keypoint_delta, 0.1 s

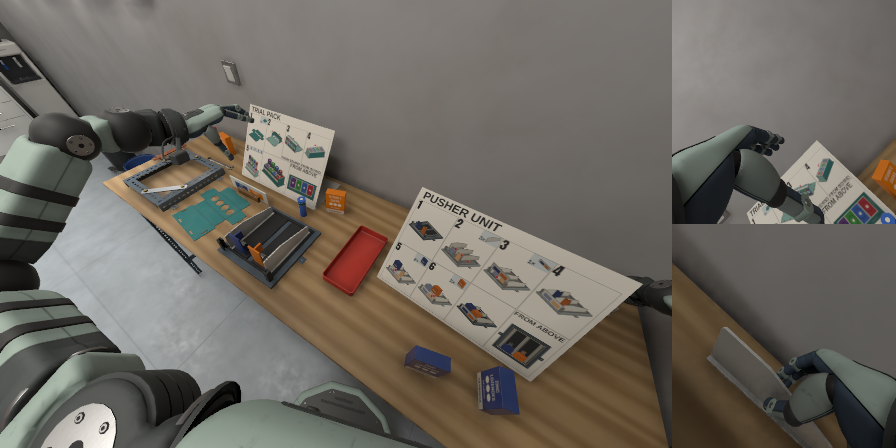R 674 594 281, -15 98 10, 55 0 83, 18, tips 13 24 104, 20 54 105, 5 56 105, -8 34 56. L -227 264 499, 43 80 42, -47 60 -64, 81, tips 13 10 103, 18 -89 104, 3 -89 105, -11 -90 102. Base. Camera 636, 0 75 66, 100 0 0

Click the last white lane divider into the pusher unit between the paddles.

R500502500503500505496500494t500503500i500495500m500496500r500501500 L500500500 B500500500
